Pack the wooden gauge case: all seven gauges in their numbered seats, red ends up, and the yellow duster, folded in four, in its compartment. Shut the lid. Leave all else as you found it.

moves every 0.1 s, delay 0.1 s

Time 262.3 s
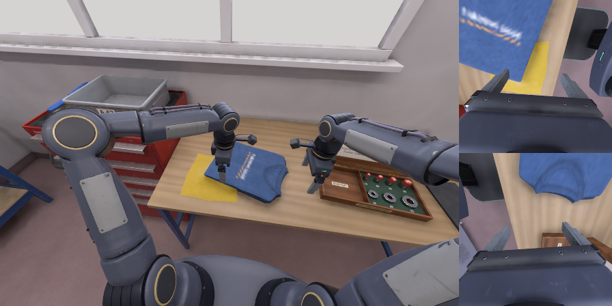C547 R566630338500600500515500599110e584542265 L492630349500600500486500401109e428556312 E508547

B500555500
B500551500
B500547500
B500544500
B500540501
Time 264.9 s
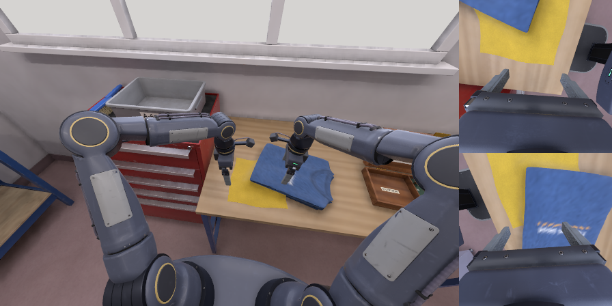C547 R550641356491600503526499597110e578550286 L497642354513599499491500400109e423563319 E508547

R465522536502507506500 L511528511500496491500
R466523536502507505500 L511527512500496491500
R466523535502507505500 L510524511500497492500e495523514
R469520532503506505500 L508519509500498493500
R475516525502505504500 L507514505500498494500
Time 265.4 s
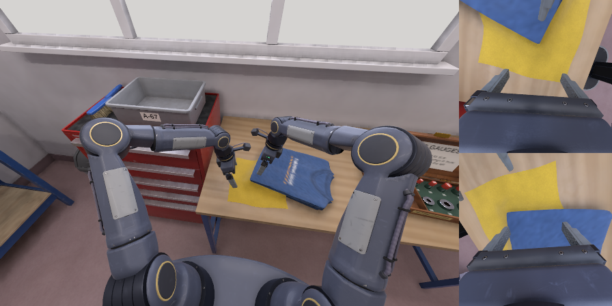C547 R532653375482598507538500592110e570562305 L502657361528596500498500400109e421573325 E508547

R483511518502503503500 L504511504500498496500
R491505510501502502500 L502506501
R497501503501501501500 L501501500
R500499499
hold
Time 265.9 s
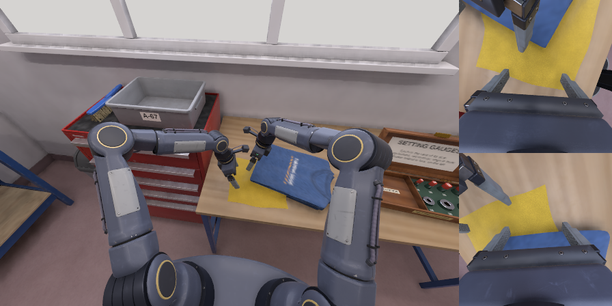C547 R523659383478597510543500590110e565569312 L504662363534594500500500400109e420577328 E508547

hold
hold
hold
R501499499
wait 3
R500506498 L500507499
R500513498 L500515499
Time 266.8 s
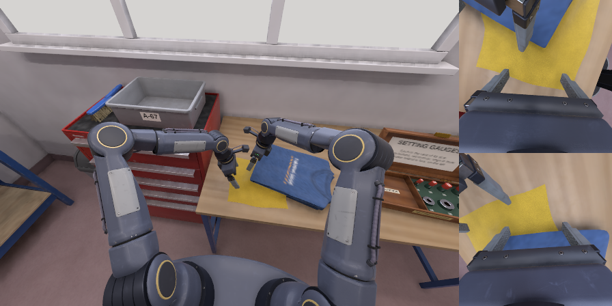C547 R524658383478597510543500590110e566569312 L504662363534594500500500400109e420577328 E508547

R501518499 L501518499
R501517499 L501515499
R500516499 L500512498
R500513499 L500509499
R500507499 L500505499
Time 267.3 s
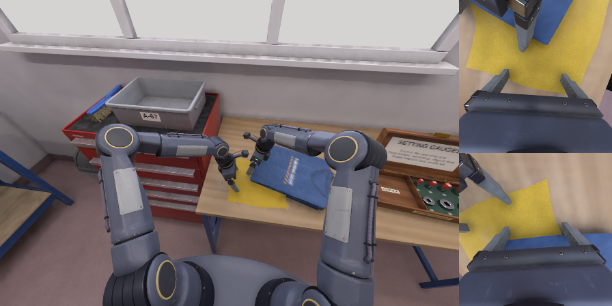C547 R524667383478597510543500590110e565572314 L504670363534594500500500400109e422580330 E508547

L500502499
hold
hold
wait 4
R506499498 L495502498
R511499497 L489502497
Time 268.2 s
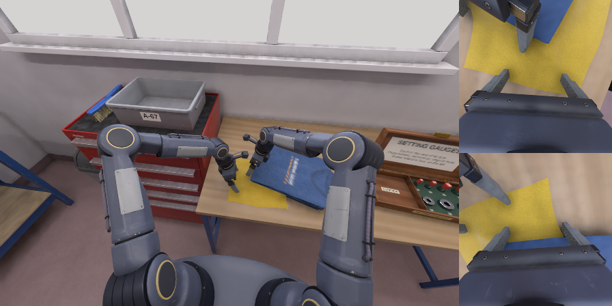C547 R524669383478597511543500590110e565573315 L505671363534594500500500400109e422581331 E508547

R514500496 L484502497
R515500496 L482502496
R516500496 L482502496
R516500496 L481502496
R516501496 L480502496
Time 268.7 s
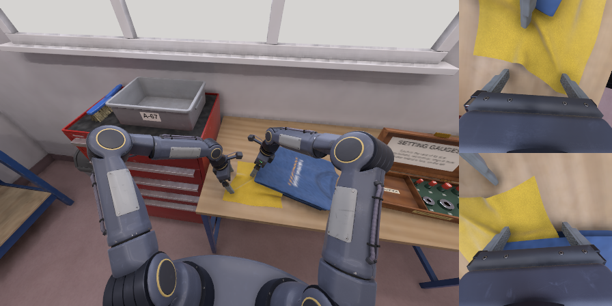C547 R529668382478597510543500590110e569572313 L498671362535594500501500400109e416580328 E508547

R516501496 L480502495
R517500497 L480502496
R519500497 L480502496e485501492
R518501497 L480502496
R517502496 L480502495
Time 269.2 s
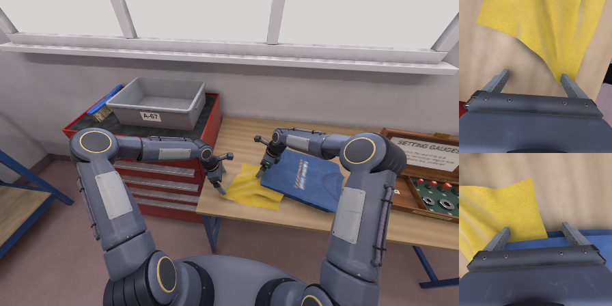C547 R537668380477597511543500590110e575571310 L488671360535594500501499400109e408579323 E508547

R518502496 L480502495
R517501495 L480501496
R515501495 L482501497
R513500496 L483501496
L489501497
